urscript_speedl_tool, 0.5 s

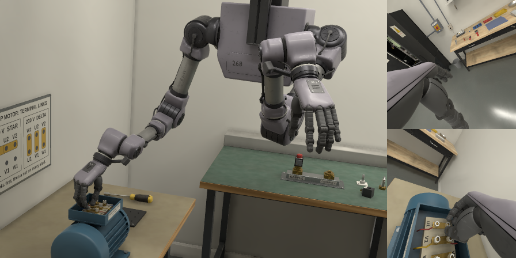R -294 665 1463, 0 100 0, -67 0 -75, 13, tips 14 33 124, 22 61 125, 5 61 126, -11 40 66, -27 38 59. L 271 284 1053, 0 100 0, -24 0 97, 96, tips 15 12 123, 26 -105 124, 5 -106 125, -16 -106 122, -40 -102 103. Base. Camera 883, 2 26 97, 100 -7 0

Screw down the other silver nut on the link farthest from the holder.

speedl(in_tool([0.000, 0.000, 0.010, 0.00, -0.01, -0.08]), a=5) # right
rq_move(249) # right
set_thumb([0.001, 0.011, 0.003]) # right
set_index([0.000, -0.004, 0.000]) # right
set_middle([0.000, -0.020, -0.001]) # right
set_ring([0.000, 0.000, 0.000]) # right
set_little([0.000, 0.000, 0.000]) # right
speedl(in_tool([0.000, 0.000, 0.000, 0.00, 0.00, 0.00]), a=5) # left
rq_move(0) # left
set_thumb([0.000, 0.000, 0.000]) # left
set_index([0.000, 0.000, 0.000]) # left
set_middle([0.000, 0.000, 0.000]) # left
set_ring([0.000, 0.000, 0.000]) # left
set_little([0.000, 0.000, 0.000]) # left
set_base([0.000, 0.000, 0.000])
